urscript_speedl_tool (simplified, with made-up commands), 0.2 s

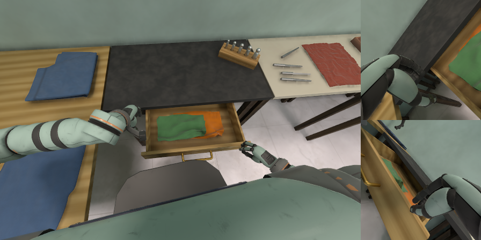R 269 560 132, -30 87 38, -54 -49 69, 4, tips 13 30 105, 18 46 106, 3 48 106. L -150 482 219, 0 100 0, -3 0 -100, 44, tips 13 -11 105, 18 -68 105, 3 -68 105. Base. Camera 1344, 2 90 43, 100 -3 0

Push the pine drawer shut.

right: speedl(in_tool([0.023, -0.111, 0.057, -0.71, 0.00, -0.03]), a=5)
right: rq_move(253)
right: set_thumb([0.000, 0.018, -0.002])
right: set_index([0.000, -0.007, 0.000])
right: set_middle([0.000, -0.015, -0.002])
left: speedl(in_tool([-0.004, 0.003, 0.001, 0.00, 0.00, 0.00]), a=5)
left: rq_move(115)
left: set_thumb([0.000, 0.000, 0.000])
left: set_index([0.000, 0.000, 0.000])
left: set_middle([0.000, 0.000, 0.000])
set_base([0.000, 0.000, 0.00])
